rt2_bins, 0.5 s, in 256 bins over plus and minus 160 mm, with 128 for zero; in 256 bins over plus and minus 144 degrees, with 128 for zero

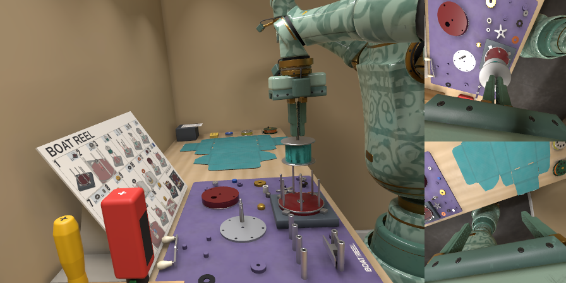R 391 -238 371, 0 0 -100, 0 -100 0, 110. L 392 275 215, 0 1 -100, -98 -19 0, 5. Base. Camera 446 907 358, 21 -95 -24, -98 -19 -10

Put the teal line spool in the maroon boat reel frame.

0 128 128 128 128 128 128 0 126 125 65 128 128 128 255 128 128 128
